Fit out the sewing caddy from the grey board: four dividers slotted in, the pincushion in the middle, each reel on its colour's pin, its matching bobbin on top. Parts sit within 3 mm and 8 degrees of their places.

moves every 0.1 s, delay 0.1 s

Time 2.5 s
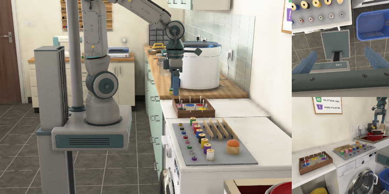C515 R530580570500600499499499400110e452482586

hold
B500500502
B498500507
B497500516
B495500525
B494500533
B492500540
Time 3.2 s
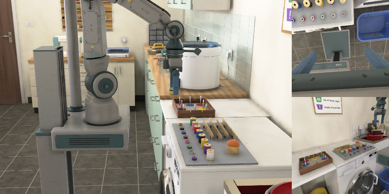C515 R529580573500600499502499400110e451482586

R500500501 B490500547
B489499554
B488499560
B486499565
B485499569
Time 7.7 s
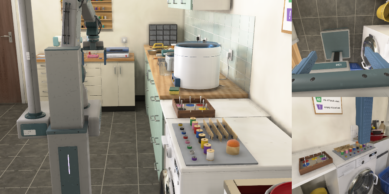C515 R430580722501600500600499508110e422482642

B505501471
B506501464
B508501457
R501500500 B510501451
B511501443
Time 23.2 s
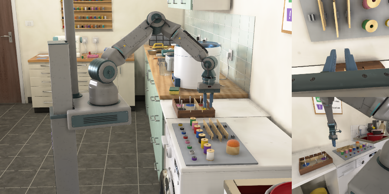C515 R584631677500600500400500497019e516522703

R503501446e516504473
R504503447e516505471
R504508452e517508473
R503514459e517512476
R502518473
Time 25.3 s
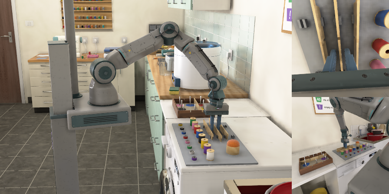C515 R587649642500600500400500496019e532534683

hold
hold
hold
hold
hold
R499489500
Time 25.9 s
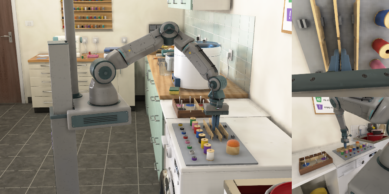C515 R587649642500600500400500496003e532534683

R499477501
R499463505
R497457511
R494461524
R490472538e477480526
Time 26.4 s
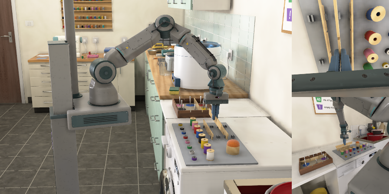C515 R586633645500600500400500496003e527526685

R488485549e477486531
R487494553e478490531
R486499554e479493530
R487500554
R487500555
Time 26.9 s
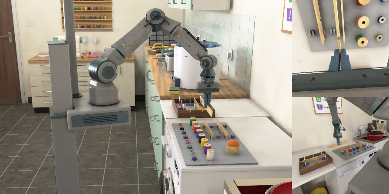C515 R580627670500600500400500496003e515519699

R486500554
R486500554
R486500554
R487500555
R487499555e478504525
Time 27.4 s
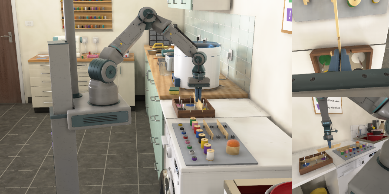C515 R572628699500600500400500496003e504517713

R487500554
R487500554
R488502551
R488504547
R491507536
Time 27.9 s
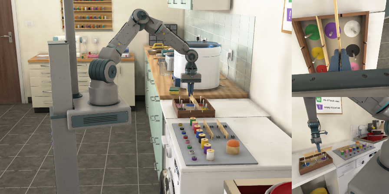C515 R566628726500600500400500496003e493519724

R494509523
R498507510
R500502503
hold
hold
R500508500
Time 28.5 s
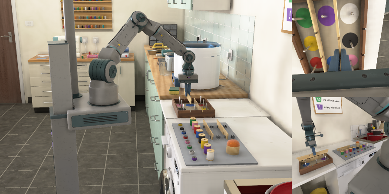C515 R564631735500600500400500496003e491522729

R500516500
R500521500
R500521500
R500518499
R500515499e502510506
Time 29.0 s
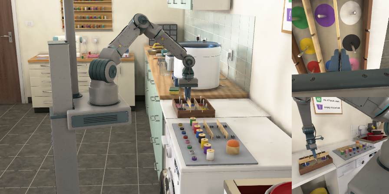C515 R564638735499600500400499496003e494526730

R500512500e501508505
R499510500
R500506500
R500502500500500499500
R500500500
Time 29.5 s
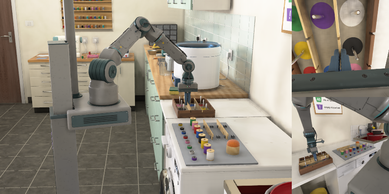C515 R564645735499600500400499496003e495530732

hold
hold
R500503499
R500507500
R500509500
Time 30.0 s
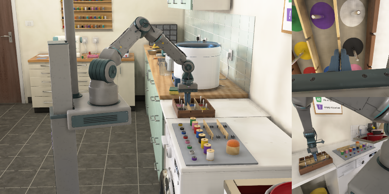C515 R563645735500600500400500496003e495530732

R500508500
R500505500
hold
hold
R500502500500500500512
hold
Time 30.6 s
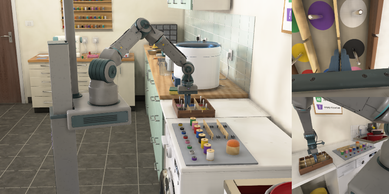C515 R563648735500600500400500496003e496532732

hold
hold
hold
hold
R500488500
R501476498
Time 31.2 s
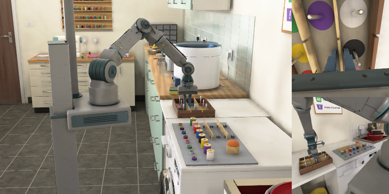C515 R563648735500600500400500496015e496531732

R504464489
R508462477
R514470464
R517483454500500501504
R520493447
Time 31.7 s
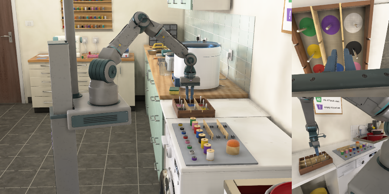C515 R567633727501600500400501496015e495522726

R521498445e523499479
R520500445e524502480
R520501446
R521500446
R521500446
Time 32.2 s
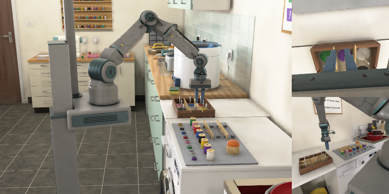C515 R577631699500600500400500496019e507521714

R521499446
R520500446
R520501446
R520503448e523513473
R519508452e523517475
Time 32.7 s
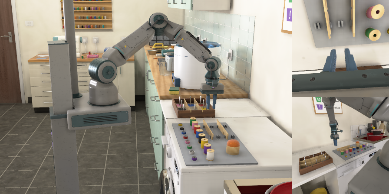C515 R588631671500600500400500496019e520524699

R516514458
R511517472
R505518486
R501512496
hold
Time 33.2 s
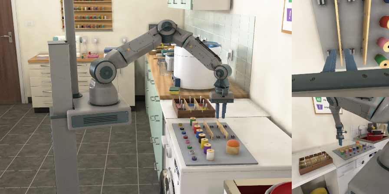C515 R595638653500600501400500496019e529533689

hold
hold
R500505491
R501510482
R501515477
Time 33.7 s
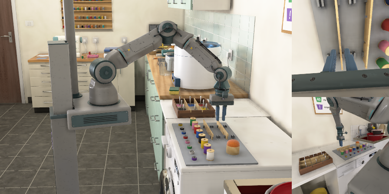C515 R595640650500600500400500496019e530534688

R501516480
R500517485
R500515490
R500509495
R500503499
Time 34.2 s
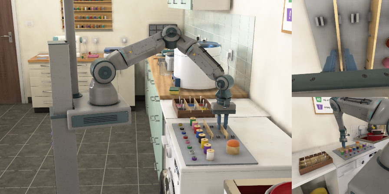C515 R595648642500600500400500496019e534539682

hold
R500500500500500500481
hold
hold
hold
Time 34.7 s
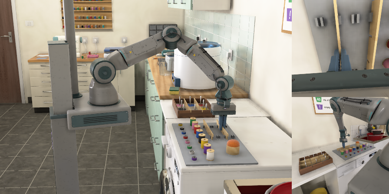C515 R595649642500600500400500496003e535539681

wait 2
R500489500
R500477501
R498463505
R497458510500499500500
R495463517500494500500e484478514
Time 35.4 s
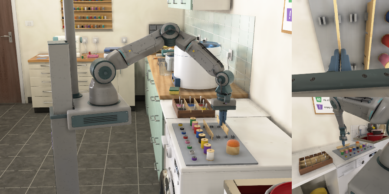C515 R595640643500600500400500496003e532534682

R493474524500487501500
R491485530500482501500
R491492533500481500500
R490497534500481500500
R491499535500481500500
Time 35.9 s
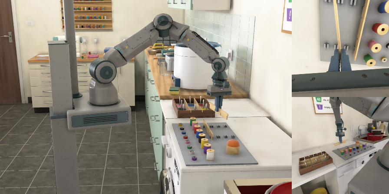C515 R591628655500600500404500474003e524524690

R490500535500480501500
R490500534500480500500
R490500534500481500500
R491500534500481500500
R491500535500481501500
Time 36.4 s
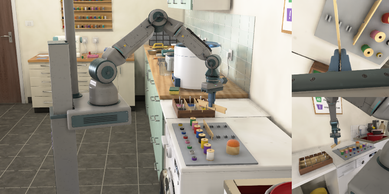C515 R586628673500600500418500442003e517519696

R490500534500481501500
R490500534501481500500
R490499535501481500500e489496512
R491500534500480500500
R491500535500480500500
